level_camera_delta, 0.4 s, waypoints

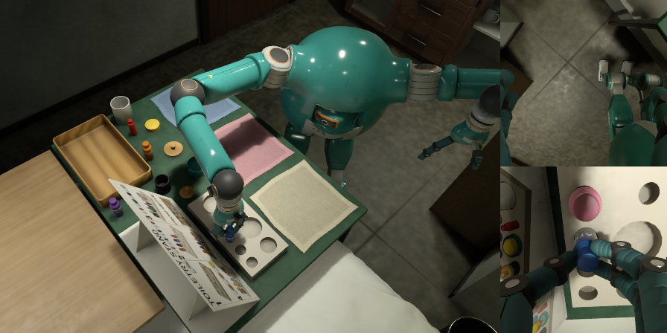R -12 966 472, 1 100 1, 74 -1 67, 11, tips 0 -13 145, 12 15 146, -12 15 146. L 614 835 645, 0 100 0, -99 0 13, 126, tips 0 75 145, 12 -74 147, -12 -74 147. Base. Camera 1057, 4 81 58, 100 -5 0

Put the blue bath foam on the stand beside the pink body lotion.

R500500500499500501510t500494500i500505500m500505500 L500500500 B500500500
